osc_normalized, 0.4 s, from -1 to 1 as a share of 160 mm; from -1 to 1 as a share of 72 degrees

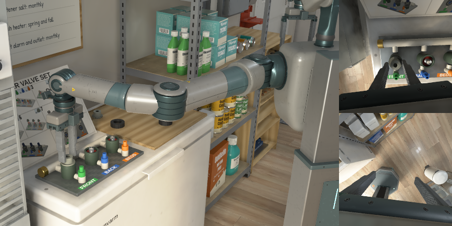R 504 -140 1162, 0 0 -100, 0 -100 0, 128. L 9 911 943, 0 0 -100, 76 -64 0, 44. Base. Camera -1382 915 1691, 89 -22 -40, -23 -97 4

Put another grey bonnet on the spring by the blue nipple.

[0.000, 0.000, 0.000, 0.000, 0.000, 0.000, -1.00, 0.408, -0.147, 0.180, 0.000, -0.001, 0.011, 0.16, 0.000, 0.000, 0.000]
